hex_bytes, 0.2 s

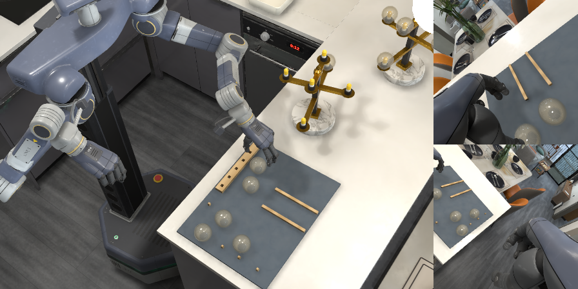R -372 1203 799, 0 100 0, 94 0 -35, 24, tips 15 20 125, 15 74 126, 6 44 75, -10 40 66, -21 40 59. L 27 1469 1032, 0 100 0, -81 0 59, 76, tips 15 -1 124, 24 -92 126, 7 -92 126, -10 -40 66, -21 -39 60. Base. Camera 1614, -6 80 59, 100 8 0

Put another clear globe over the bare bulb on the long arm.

800800800800800800C078008008008008008008008008008008008008008008009B07F49677F780B80936B800800800800800800800800800800800800800800800800800800
